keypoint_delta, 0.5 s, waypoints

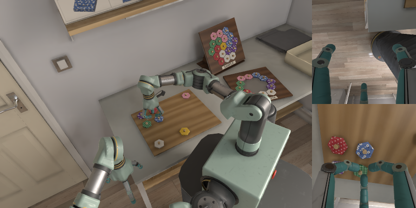R -140 919 845, 1 100 0, 12 0 -99, 23, tips 0 -20 132, 17 10 132, -17 10 132. L -230 823 409, 0 100 0, 62 0 79, 142, tips 0 82 147, 71 -41 147, -71 -41 147. Base. Camera 1781, -10 70 71, 99 14 0

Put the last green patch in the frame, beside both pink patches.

R456501478497500505497500496t500500500i500500500m500500500 L500500500 B500500500
